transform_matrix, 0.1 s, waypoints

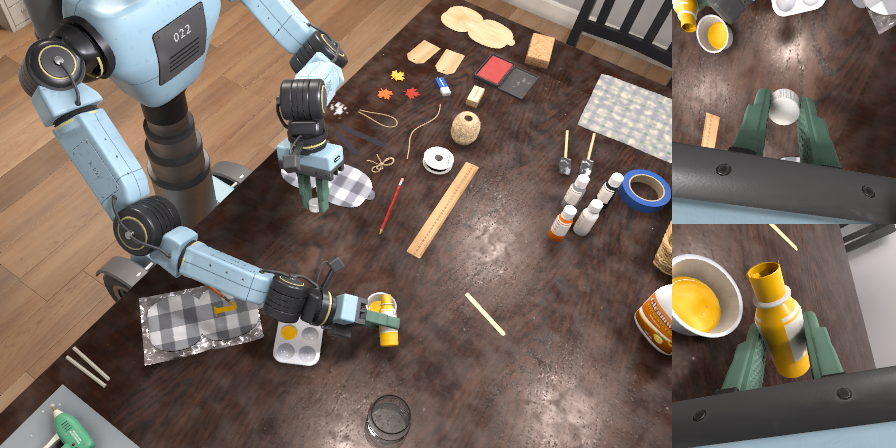R 731 -167 824, 76 51 -40, 49 -6 87, 32. L 513 -102 962, 28 -20 -94, -96 -10 -27, 24. Camera 916 -687 1885, -30 50 -81, 82 57 4
right matrix: -0.421 0.489 0.764 0.731 0.859 -0.057 0.509 -0.167 0.293 0.870 -0.396 0.824; gripper: 0.032
left matrix: 0.045 -0.959 0.282 0.513 -0.975 -0.103 -0.196 -0.102 0.217 -0.266 -0.939 0.962; gripper: 0.024

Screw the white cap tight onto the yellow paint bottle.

right matrix: -0.374 0.591 0.715 0.729 0.803 -0.179 0.568 -0.165 0.464 0.786 -0.408 0.826; gripper: 0.026
left matrix: 0.031 -0.958 0.285 0.513 -0.977 -0.089 -0.195 -0.103 0.212 -0.272 -0.939 0.962; gripper: 0.000
